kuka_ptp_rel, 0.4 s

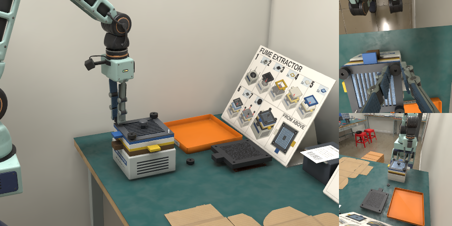R joints -17 15 -1 116 1 49 4, 425 112 158, 0 0 -100, -19 98 0, 25. Torso joints 327. Base. Camera -48 -1366 806, 37 85 -38, 92 -39 1

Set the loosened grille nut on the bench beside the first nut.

PTP_REL {A1 6.43, A2 0.21, A3 7.54, A4 -0.18, A5 -3.00, A6 0.29, A7 -45.18}
GRIP(16.2)
